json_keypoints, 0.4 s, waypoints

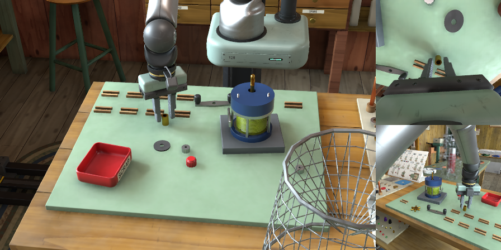R 560 -163 43, 0 -1 -100, 51 -86 1, 27. Base. Camera 1685 81 855, -79 -13 -59, -14 99 -3
{"arm": {"points": [559.4, -162.3, 163.3, 547.9, -142.9, 43.2, 571.7, -183.0, 43.4]}, "base": [0.0, 0.0, 0.000]}

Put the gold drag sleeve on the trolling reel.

{"arm": {"points": [559.8, -162.8, 160.8, 548.3, -142.5, 40.8, 571.7, -182.8, 40.8]}}
